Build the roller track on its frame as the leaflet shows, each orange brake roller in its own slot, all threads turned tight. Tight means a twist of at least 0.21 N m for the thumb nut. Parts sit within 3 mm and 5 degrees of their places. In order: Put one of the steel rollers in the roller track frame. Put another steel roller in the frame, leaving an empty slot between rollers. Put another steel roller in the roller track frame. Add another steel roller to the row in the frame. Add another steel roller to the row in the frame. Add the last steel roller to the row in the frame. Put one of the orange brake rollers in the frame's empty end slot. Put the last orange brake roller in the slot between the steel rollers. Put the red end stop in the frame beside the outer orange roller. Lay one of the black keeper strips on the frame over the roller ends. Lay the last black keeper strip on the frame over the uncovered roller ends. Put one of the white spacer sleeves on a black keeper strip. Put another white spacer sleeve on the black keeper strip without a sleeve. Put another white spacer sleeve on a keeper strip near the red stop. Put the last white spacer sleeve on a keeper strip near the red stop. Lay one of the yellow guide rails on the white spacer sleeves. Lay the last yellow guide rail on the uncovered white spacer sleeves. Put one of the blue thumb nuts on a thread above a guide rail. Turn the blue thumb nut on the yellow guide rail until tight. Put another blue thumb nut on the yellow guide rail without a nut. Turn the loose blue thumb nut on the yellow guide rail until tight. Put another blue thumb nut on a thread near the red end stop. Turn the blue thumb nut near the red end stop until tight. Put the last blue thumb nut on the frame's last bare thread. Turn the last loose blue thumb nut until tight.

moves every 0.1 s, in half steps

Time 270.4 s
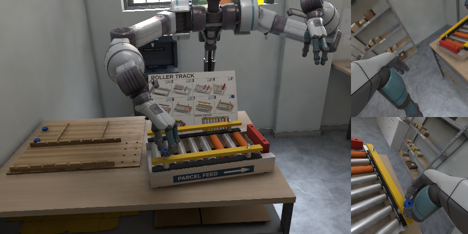C525 R489627467500600501570500429022t521537653i533579654m508578655e442558591 L653583580499600501496499600119t521514652i530370654m506370654e721585680

R501512502
R500510500
hold
R500500500
hold
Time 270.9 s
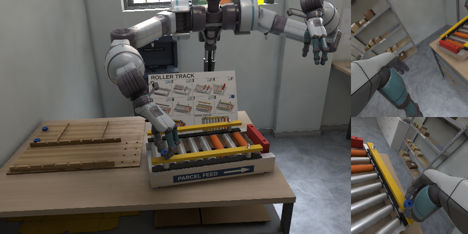C525 R489629467500600501570500429022t521537653i533579654m508578655e442559591 L653583580499600501496499600119t521514652i530370654m506370654e721585680

hold
R500506500501500502500
R500510500t500508498i500497499m500495498
R500510500t500503500i500499500m500498500
Rt500499500i500501500m500501500
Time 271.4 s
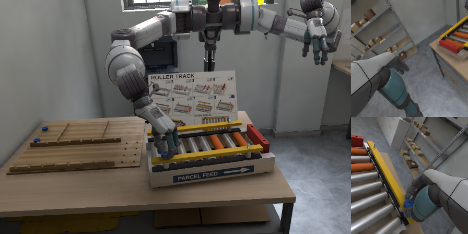C525 R489630467500600501570501429023t521536654i534580654m508579655e442559591 L653583580499600501496499600119t521514652i530370654m506370654e721585680

hold
R500502500t500499500i500501500m500501500
Ri500501500m500501500
Rt500497500i500503500m500503500
Rt500495500i500506500m500507500
Rt501496500
Ri500502501m500503500
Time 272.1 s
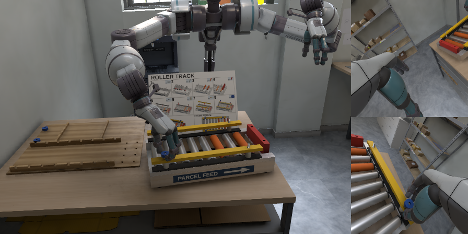C525 R489630467500600501570501429035t521531654i534586654m508586655e442559591 L653583580499600501496499600119t521514652i530370654m506370654e721585680

R497500499499500498500
R484500488495500496500i500499500
R474500478494500494500
R493502474497500495500
R524502478
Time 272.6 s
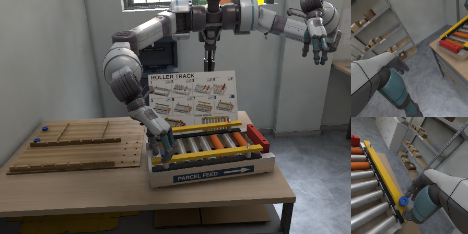C525 R486630464503600499570497429035t521530654i534585654m508586655e444562590 L653583580499600500496499600119t521514652i530370654m506370654e721585680

R546500504e501492497
R552498536e462484519
R537500559t505506499e439484534
R513500561t507510499e437488539
R475500541t502505499e449494532
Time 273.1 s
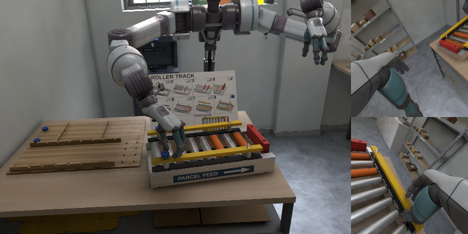C525 R495630472503600498570497429035t522530653i534585654m508586655e437559594 L653583580499600500496500600119t521514652i530370654m506370654e721585680

R451502515t500501500e469502522
R439502481t499499500e501510502
R437504457m500494498e531514481
R455506443m499487497e557512466
R480506443m500489496e570510461
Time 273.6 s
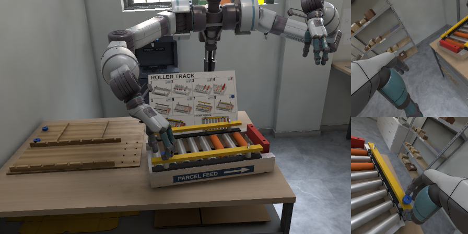C525 R484630467504600499571496430039t521531653i535593655m509587655e440561592 L654583580499600501496499600119t521514652i530370654m506370654e721585680

R515504462i498491499m500498499e558504468
R547500486m500501501e528496485
R562496516i500499500m500502501e487490505
R558498543i500501500m500502501e456488524
R537500559m500501500e439486534
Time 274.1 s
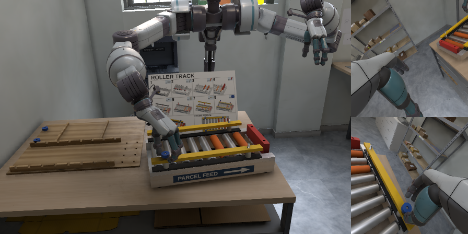C525 R492630466503600499570497429041t516523653i534585654m509585654e443560590 L653583580499600501497499600119t521514652i530370654m506370654e721585680

R512502559t507509500e439488538
R474502540t502504500e449496532
R450498514t500501500e470502521
R438504482t499499500e501510502
R436504455m499495499e531514481
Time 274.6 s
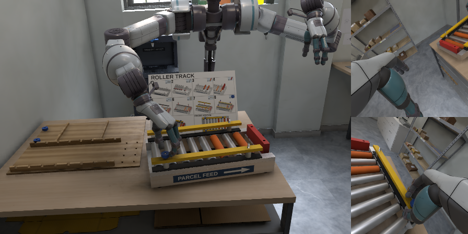C525 R489630473503600498571496430040t522531653i534585654m511596657e434559596 L654583580499600500496500600119t521514652i530370654m506370654e721585680

R455508443m498487497e556514465
R480508443m499488497e569510460
R515506460i498491499m500498500e558504468
R547500486m500501501e532498483
R562496516i500499500m500503501e489490506
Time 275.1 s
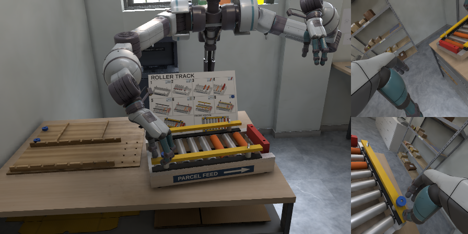C525 R487631462504600499570497429034t521530653i533585654m509584654e447562588 L653583579499600501496499600119t521514652i530370654m506370654e721585680

R558496543498500501500i500501500e458486523
R537502559t505504500m500501500e439486534
R512500559t507509500
R474504540t503504500
R449500512t500501500
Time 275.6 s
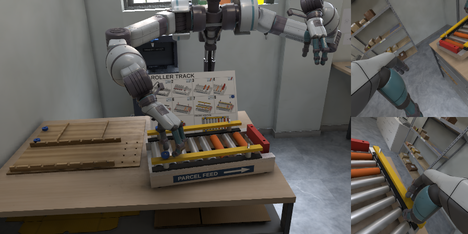C525 R493631474503600498570496429034t522531654i533585654m509586655e434559596 L654583580499600500496500600119t521514652i530370654m506370654e721585680

R439502481
R437504457t499499500m499495499
R455506443m498487497
R479506441m499488497
R515506462i498491499m500497499e560498467
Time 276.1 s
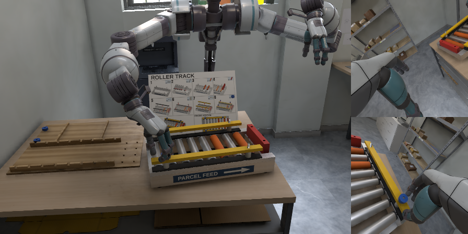C525 R483631464504600499571496429035t521530653i534588655m509584654e444563590 L654583580499600501496499600119t521514652i530370654m506370654e721585680

R547500486i500497500m500502501e530490484
R560496517e487486505
R556502544i500501500
R537502559
R513502557t507508499
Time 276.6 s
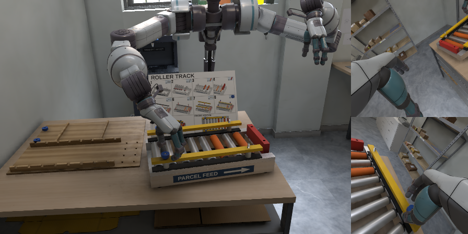C525 R495631469503600498570497429038t520527654i533585655m509586655e440560592 L653583580499600500496499600119t521514652i530370654m506370654e721585680

R473500538t502504499
R449500515t500501500
R438502482e502506499
R437504457m499494498e532508480
R457506442m499487497e558510464
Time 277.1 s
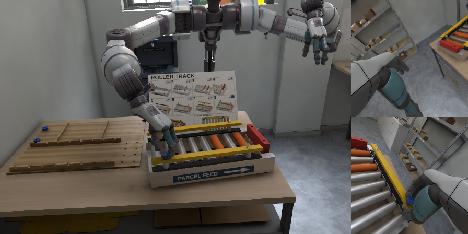C525 R486630470504600498571496430041t521530653i535591655m509594657e437560594 L654583580499600500496500600119t521514652i530370654m506370654e721585680

R479506441m499488496
R515506460i499491499m500498499
R547500486i500497500m500501501
R560498517m500503501
R556498544i500501500
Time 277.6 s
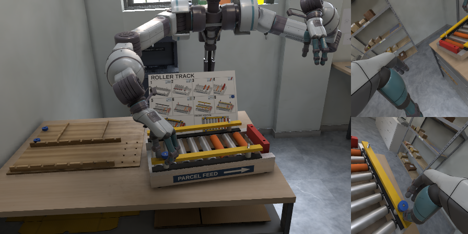C525 R490631463503600499570497429038t517527654i534585655m509585654e446561589 L653583580499600501496499600119t521514652i530370654m506370654e721585680

R537498559t505504500m500501500e439480531
R514502559t507508499
R475502537t502503499
R449502515
R438502482t499499500
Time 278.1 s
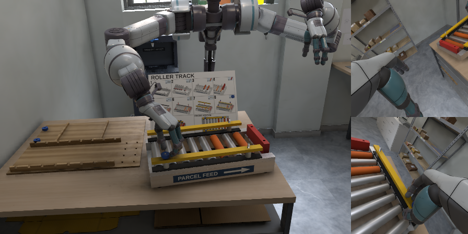C525 R491631474503600498571496429037t522531653i534585655m510591656e433559597 L654583580499600500496500600119t521514652i530370654m506370654e721585680

R436502455m499495499
R456506440m498487497
R479506441m499488497e571504459
R515504462i498491498m500497499
R547498486i499497499m500501500
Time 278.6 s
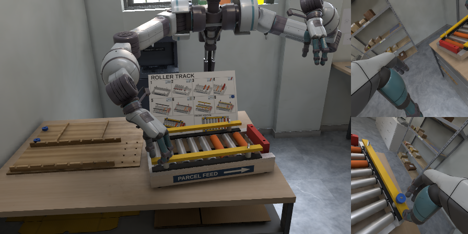C525 R484632462504600499570496429034t521530653i534586654m509583654e446562589 L653583580499600501496499600119t521514652i530370654m506370654e721585680

R562496516
R553498539i500501501
R515500535
R477502517t507509500
R469502501t504507500e488498507
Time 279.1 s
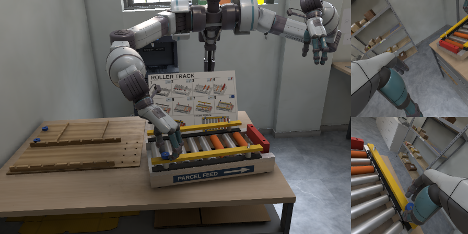C525 R491631468503600498570496429036t521529653i533586655m509585654e440561592 L653583580499600500496500600119t521514652i530370654m506370654e721585680

Rt501502500
Rt499499500
hold
hold
hold
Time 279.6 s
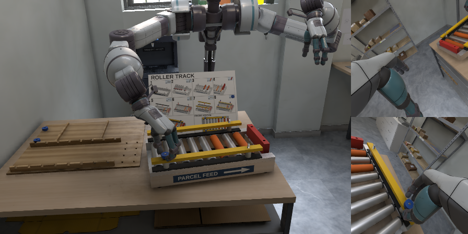C525 R489631468504600498570496429035t522530653i533586655m509585654e440560592 L653583580499600501496499600119t521514652i530370654m506370654e721585680

R484500488
R473500476
R493502470
R521502477500500500500
R547500506
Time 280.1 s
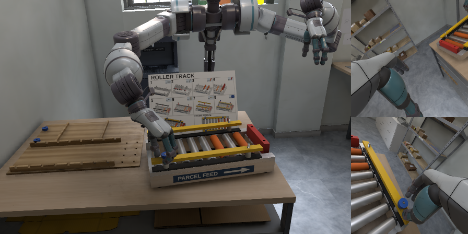C525 R488632463504600499570496429035t521530653i533586655m509585654e446562589 L653583580499600501496499600119t521514652i530370654m506370654e721585680

R550498537
R537500559t505505500e440482533
R513500561t507509500e438482536
R477498540t502504500e449490532
R450502514e470502521
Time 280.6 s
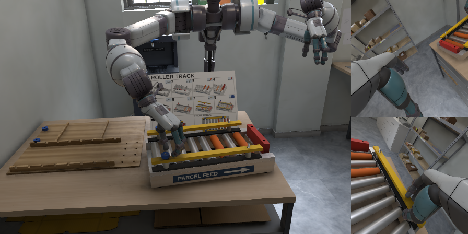C525 R493631474503600498570496429034t522531654i533586655m509585654e434558596 L654583580499600500496500600119t521514652i530370654m506370654e721585680

R439504481t499499500e501510502
R436504455e531514481
R454506441m499488498e557514466
R478508444m500489498e569512460
R515506462i498491499m500498500e558506468
